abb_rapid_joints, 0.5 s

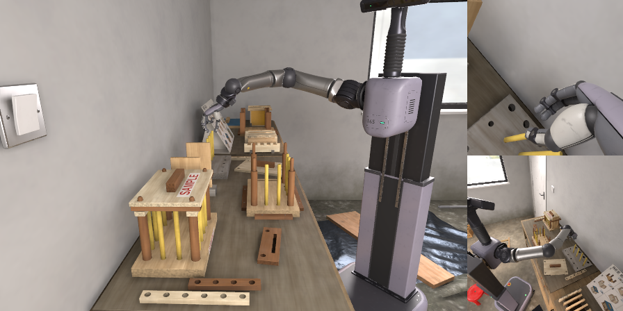R joints 132 66 38 73 83 55 -134, 557 -491 227, 0 0 -100, 79 -61 0, 20, tips 12 23 105, 20 56 105, 5 56 106, -8 34 55. Torso joints 807. Base. Camera 1243 582 483, -57 -77 -28, -80 60 -2
MoveAbsJ [131.9,65.7,38.2,73.3,82.8,55.0,-133.6], vmax, fine, tool0;
g_MoveTo 20.4;
Set_thumb [12.4,22.7,104.8];
Set_index [19.9,55.6,105.2];
Set_middle [5.2,55.9,105.8];
Set_ring [-8.5,33.8,55.1];
Set_torso [807.0];
Set_base [0.0,0.0,0.0];

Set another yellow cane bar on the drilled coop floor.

MoveAbsJ [123.7,66.7,37.9,64.4,87.3,46.9,-139.4], vmax, fine, tool0;
g_MoveTo 20.7;
Set_thumb [12.6,22.6,104.8];
Set_index [19.9,56.0,105.2];
Set_middle [5.1,56.0,105.8];
Set_ring [-8.4,33.8,55.2];
Set_base [0.1,-0.3,0.0];
